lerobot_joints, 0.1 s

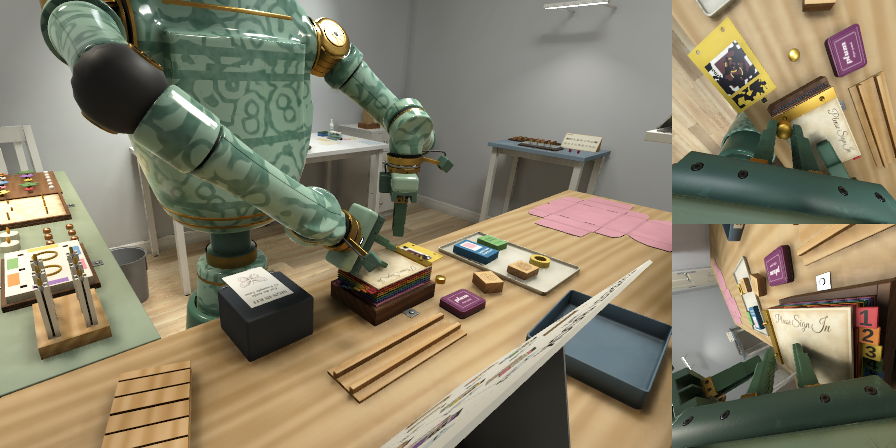R joints 83 8 -126 87 -138 -7 -52, 393 133 896, -1 84 -54, -1 -54 -84, 25. L joints 36 42 -48 122 103 -135 156, 359 207 923, 0 1 -100, 72 -69 -1, 21. Torso joints 390. Base. Camera 834 -365 1212, -71 60 -36, 64 77 3
{"right_j1.pos": 82.8, "right_j2.pos": 8.4, "right_j3.pos": -125.8, "right_j4.pos": 86.8, "right_j5.pos": -138.0, "right_j6.pos": -6.5, "right_j7.pos": -52.3, "right_grip.pos": 23, "left_j1.pos": 36.1, "left_j2.pos": 42.1, "left_j3.pos": -48.3, "left_j4.pos": 122.3, "left_j5.pos": 103.1, "left_j6.pos": -135.0, "left_j7.pos": 155.8, "left_grip.pos": 19, "t1.pos": 390.1, "forward.pos": 0.0, "left.pos": 0.0, "turn_left.pos": 0.0}

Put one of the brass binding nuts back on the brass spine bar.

{"right_j1.pos": 82.7, "right_j2.pos": 8.2, "right_j3.pos": -126.0, "right_j4.pos": 86.5, "right_j5.pos": -138.0, "right_j6.pos": -6.5, "right_j7.pos": -52.3, "right_grip.pos": 24, "left_j1.pos": 36.1, "left_j2.pos": 41.9, "left_j3.pos": -48.3, "left_j4.pos": 122.1, "left_j5.pos": 103.0, "left_j6.pos": -134.9, "left_j7.pos": 155.7, "left_grip.pos": 0, "t1.pos": 390.0, "forward.pos": 0.1, "left.pos": 0.0, "turn_left.pos": 0.0}
